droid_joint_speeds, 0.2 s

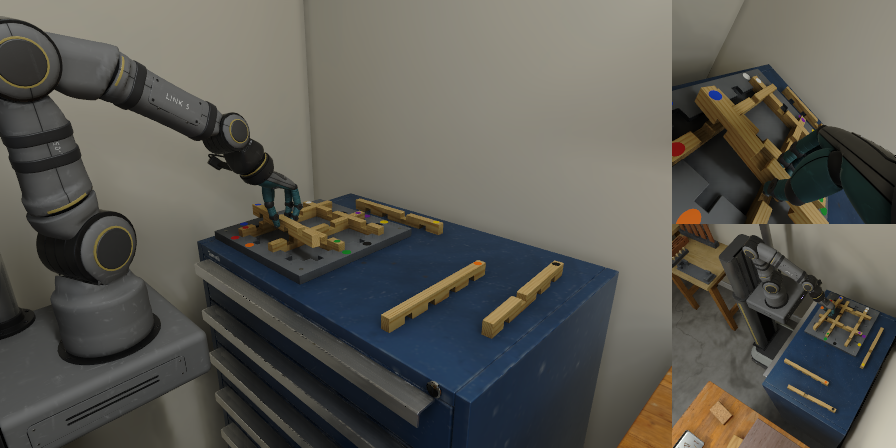R joints -23 -17 -21 138 -21 22 19, 408 5 64, 0 0 -100, 100 -4 0, 10, tips 14 28 106, 17 52 107, 3 50 106. Torso joints 575. Base. Camera -91 -718 390, 62 70 -36, 74 -67 -3

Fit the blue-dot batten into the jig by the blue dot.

[-0.03, 0.02, 0.02, 0.07, 0.02, -0.09, -0.04, 1.00, 0.000, 0.000, 0.000, 0.000, 0.000, 0.000, 0.000, 0.000, 0.000, 0.000, 0.000, 0.000, 0.00]
